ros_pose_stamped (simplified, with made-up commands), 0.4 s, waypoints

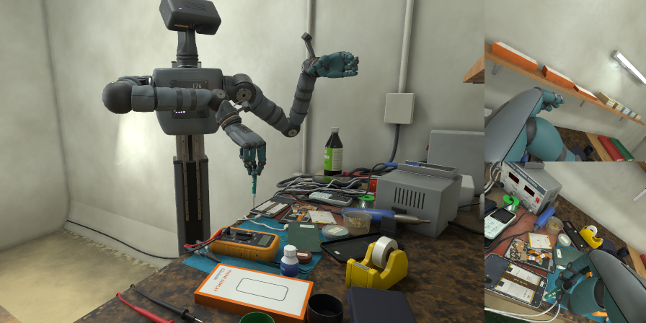R 358 155 128, 0 5 -100, 79 61 3, 2, tips 15 37 124, 25 55 126, 6 53 125, -10 42 59, -22 41 54. L 322 387 412, 79 -56 -24, -61 -76 -23, 96, tips 15 12 123, 21 -106 124, 4 -106 125, -13 -107 122, -28 -104 102. Camera 1174 -46 342, -96 20 -22, 20 98 -1
right_pose: {position: {x: 0.3584, y: 0.1550, z: 0.1278}, orientation: {x: -0.443, y: -0.896, z: -0.023, w: 0.014}}
right_gripper: {position: 0.0022}
right_thumb: {thumb_x: 0.0148, thumb_y: 0.0370, thumb_z: 0.1242}
right_index: {index_x: 0.0246, index_y: 0.0551, index_z: 0.1260}
right_middle: {middle_x: 0.0061, middle_y: 0.0532, middle_z: 0.1248}
right_ring: {ring_x: -0.0104, ring_y: 0.0418, ring_z: 0.0591}
right_little: {little_x: -0.0218, little_y: 0.0408, little_z: 0.0538}
left_pose: {position: {x: 0.3222, y: 0.3867, z: 0.4115}, orientation: {x: 0.717, y: -0.329, z: 0.603, w: 0.117}}
left_gripper: {position: 0.0960}
left_thumb: {thumb_x: 0.0150, thumb_y: 0.0120, thumb_z: 0.1231}
left_index: {index_x: 0.0211, index_y: -0.1056, index_z: 0.1242}
left_middle: {middle_x: 0.0040, middle_y: -0.1062, middle_z: 0.1253}
left_ring: {ring_x: -0.0126, ring_y: -0.1069, ring_z: 0.1215}
left_little: {little_x: -0.0281, little_y: -0.1044, little_z: 0.1022}

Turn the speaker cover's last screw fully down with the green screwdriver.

right_pose: {position: {x: 0.3573, y: 0.1594, z: 0.1278}, orientation: {x: -0.139, y: -0.990, z: -0.017, w: 0.023}}
right_gripper: {position: 0.0000}
right_thumb: {thumb_x: 0.0158, thumb_y: 0.0450, thumb_z: 0.1222}
right_index: {index_x: 0.0226, index_y: 0.0491, index_z: 0.1240}
right_middle: {middle_x: 0.0061, middle_y: 0.0502, middle_z: 0.1238}
right_ring: {ring_x: -0.0104, ring_y: 0.0427, ring_z: 0.0569}
right_little: {little_x: -0.0211, little_y: 0.0410, little_z: 0.0531}
left_pose: {position: {x: 0.3214, y: 0.3878, z: 0.4114}, orientation: {x: 0.717, y: -0.328, z: 0.603, w: 0.117}}
